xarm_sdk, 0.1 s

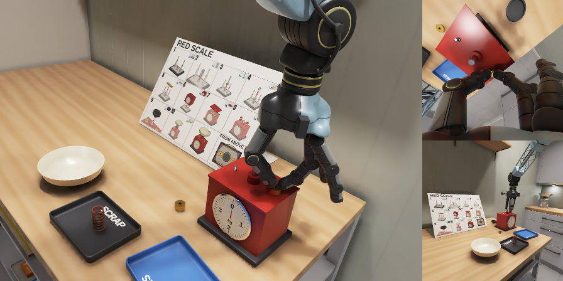R 603 -518 163, 0 0 -100, 32 -95 0, 2, tips 0 -15 173, 30 98 175, 0 11 175, -30 100 174. Camera 72 -541 514, 84 25 -49, 34 -94 9
arm.set_servo_cartesian([602.9, -517.7, 162.8, -179.9, 0.0, 18.7])
arm.set_gripper_position(13)
arm.move_thumb(0.0, -14.5, 172.6)
arm.move_index(30.3, 97.7, 175.5)
arm.move_middle(0.0, 11.2, 175.3)
arm.move_ring(-30.3, 100.1, 174.1)

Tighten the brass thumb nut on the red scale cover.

arm.set_servo_cartesian([601.9, -516.0, 156.5, -179.4, 0.1, 18.4])
arm.set_gripper_position(2)
arm.move_thumb(0.0, 2.5, 164.6)
arm.move_index(30.3, 96.3, 176.3)
arm.move_middle(0.0, -18.9, 158.2)
arm.move_ring(-30.3, 96.8, 175.8)
